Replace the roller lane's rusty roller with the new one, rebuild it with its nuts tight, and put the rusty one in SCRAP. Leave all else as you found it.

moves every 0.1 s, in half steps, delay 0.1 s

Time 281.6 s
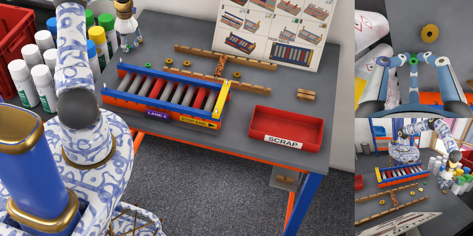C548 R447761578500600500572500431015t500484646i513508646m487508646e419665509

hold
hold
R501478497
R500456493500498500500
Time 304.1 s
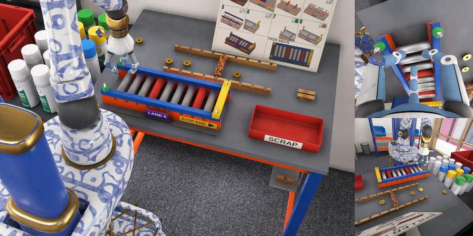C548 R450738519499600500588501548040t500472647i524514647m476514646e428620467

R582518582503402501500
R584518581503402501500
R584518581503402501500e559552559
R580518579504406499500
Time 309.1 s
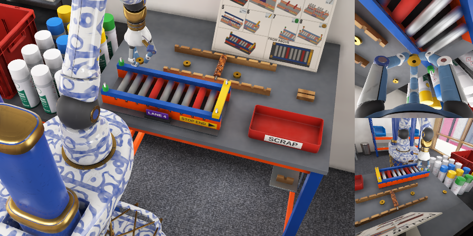C548 R461739529500600501401500488024t500481646i517510646m483510645e447624471

R424480423498404501500
R422482425498406501500
R424484426498408501500
R435488436498420501500
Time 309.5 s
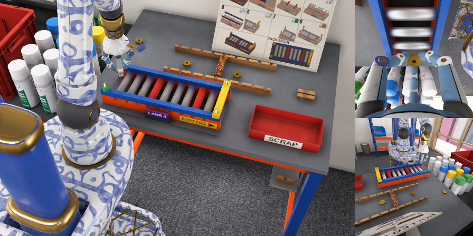C548 R445735513500600501432501427024t500481646i517510646m483510645e441616456

R447494447498434501500
R465500466498460501500
R480504482498482501500
R493504493498494501500
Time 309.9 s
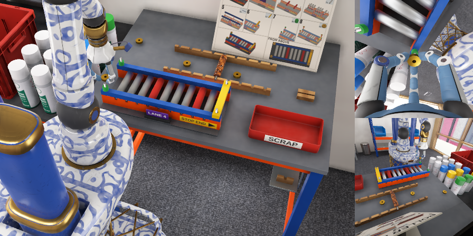C548 R436735503501600501467501406024t500481646i517510646m483510645e435613446

hold
R500500500499500503500
hold
R500498500
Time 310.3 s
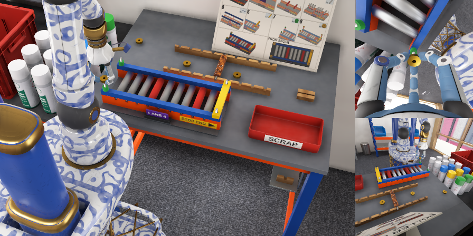C548 R435735503499600501468500405024t500481646i517510646m483510645e435613446

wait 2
R500500500
hold
R498504501
R497508502
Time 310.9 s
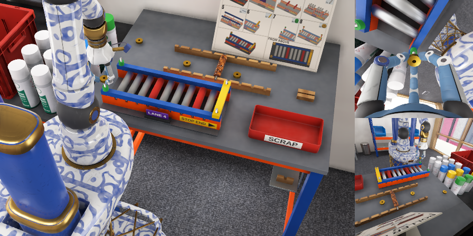C548 R435735503499600501468500405024t500481646i517510646m483510645e435613446

R498510504
R499508503
R500508500
R500510500
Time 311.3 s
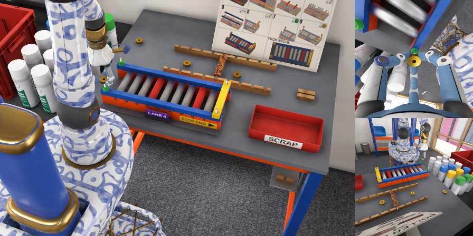C548 R434737503499600501468500405024t500481646i517510646m483510645e436614448

R500512500
R500500500
hold
hold
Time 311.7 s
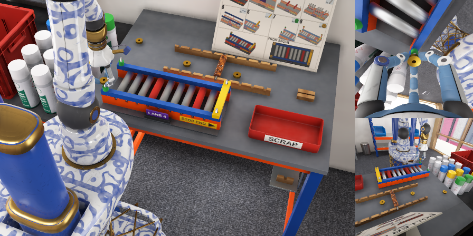C548 R434738503499600501468500405024t500481646i517510646m483510645e436614449

hold
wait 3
R501500502
R502498503
R501500502m510496497
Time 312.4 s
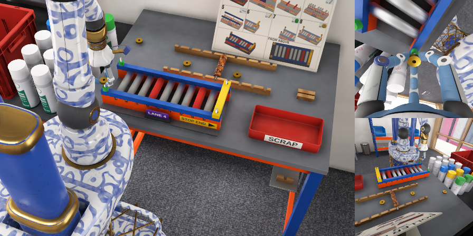C548 R434738503499600501468500405024t500481646i517510646m483510645e436614449

hold
R499500498
R498500497
hold
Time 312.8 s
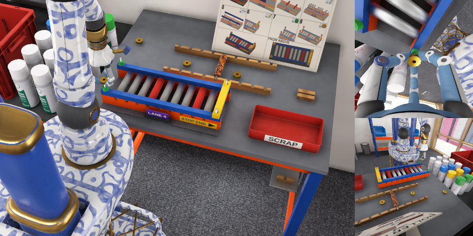C548 R434738503499600501468500405024t500481646i517510646m483511646e436614449

R502502499
hold
R503502501m511495495
hold
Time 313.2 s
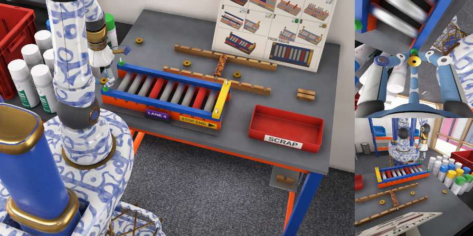C548 R435738503499600501468500405024t500481646i517510646m483511646e436614449

hold
R498500501
hold
R501504502
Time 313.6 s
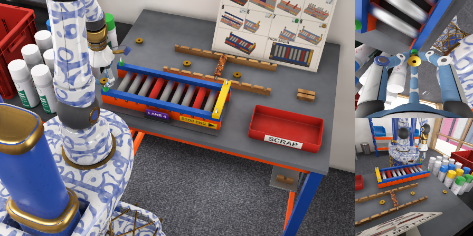C548 R435738503499600500468500405024t500481646i518510646m483511646e437614449

R501508502
R500508500
R500506500
R500506500
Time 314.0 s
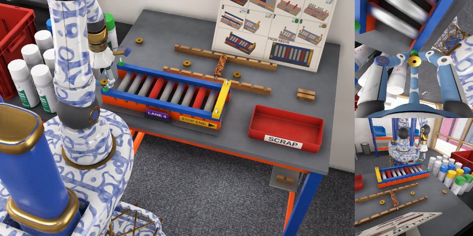C548 R435740503499600501468500405024t500481646i518510646m483511646e437614451

hold
R499504503
R499504503
R500500500t501507498i487493495m510493495
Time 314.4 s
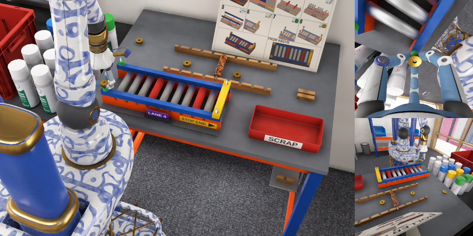C548 R435741503499600500468500405023t500482645i518510646m484512646e438615452

hold
hold
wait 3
R499500503499546498500
R499500503499594498500
